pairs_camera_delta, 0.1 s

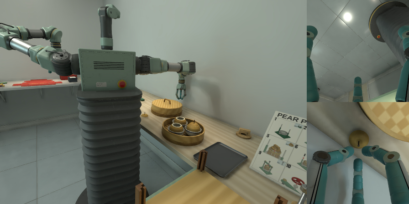R 266 -40 1451, -1 94 34, -76 -23 61, 18, tips 0 -17 146, 15 8 147, -15 9 147. L -666 -226 1048, -5 95 30, 93 -7 37, 142, tips 0 82 147, 71 -41 147, -71 -41 147. Base. Camera 490, 5 -95 -30

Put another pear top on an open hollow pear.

R: position x=-1 y=+2 z=+2 grip=-1 index index_x=+0 index_y=+0 index_z=+0 middle middle_x=+0 middle_y=+0 middle_z=+0 | L: position x=+0 y=+0 z=+0 | base forward=+0 left=+0 turn_left=+0.0
